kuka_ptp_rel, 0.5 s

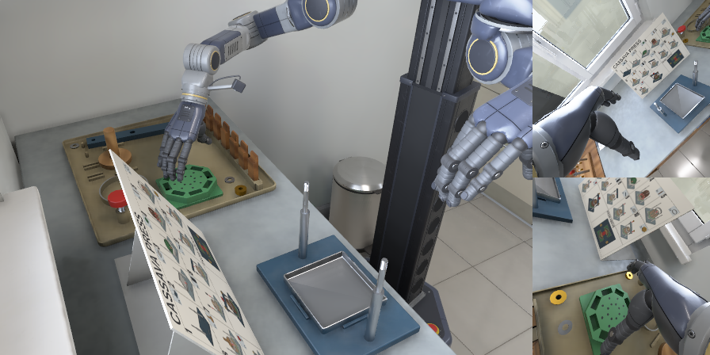R joints 80 64 -93 107 66 -58 -2, 457 -265 99, -2 0 -100, 88 47 -2, 96, tips 15 -32 110, 21 125 111, 4 126 112, -13 127 109, -29 121 89. L joints 72 87 -42 88 94 -102 -12, 446 372 392, 0 0 -100, -88 48 0, 96, tips 15 12 123, 21 -106 124, 4 -106 125, -13 -107 122, -28 -104 102. Torso joints 606. Base. Camera 944 539 725, -54 -61 -59, -75 67 -1

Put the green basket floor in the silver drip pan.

R: PTP_REL {A1 2.71, A2 -3.30, A3 -3.15, A4 -7.76, A5 4.08, A6 5.04, A7 -13.78}
L: PTP_REL {A1 0.03, A2 -0.02, A3 0.01, A4 0.06, A5 0.01, A6 0.00, A7 0.02}
